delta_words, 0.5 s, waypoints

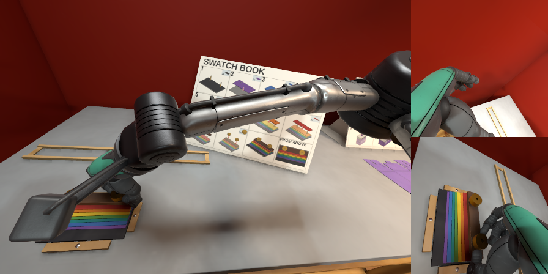R -139 283 161, 1 100 1, -92 1 40, 15, tips 17 26 106, 17 69 108, 6 44 74, -10 41 65, -22 40 59. L -336 -78 -133, 20 36 91, 98 -10 -18, 96, tips 15 12 123, 21 -106 124, 4 -106 125, -13 -107 122, -28 -104 102. Base. Head -20 14. Camera 308, 7 57 82, 99 -13 0

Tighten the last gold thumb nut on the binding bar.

R left 4 down 1 tipnear 1 ccw 55 close 1t500499500i500500500m500500500r500499500l501499501 L right 0 B500500500 E501500
